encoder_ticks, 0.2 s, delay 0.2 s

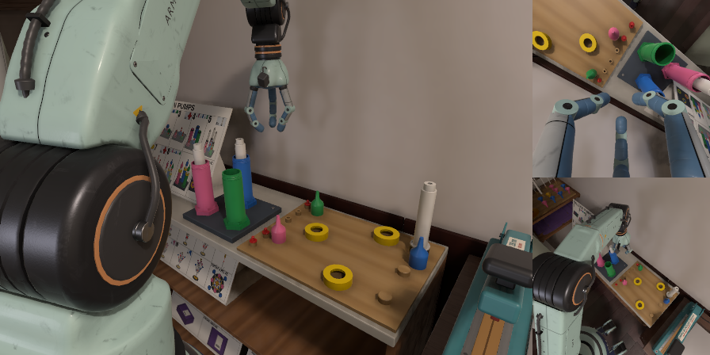R joints -39 29 80 -5 65 -65, 430 352 256, 0 0 -100, -28 96 0, 37, tips 0 -27 147, 23 13 147, -23 13 146. Torso joints 284. Base. Camera -22 -268 448, 52 75 -40, 81 -59 -5
1600,2376,2959,1993,2793,1309,37,0,-27,147,23,13,147,-23,13,146,284,0,0,2048

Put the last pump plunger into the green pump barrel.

1719,2336,3015,2001,2769,1185,38,0,-27,147,24,13,147,-23,13,146,284,0,0,2048
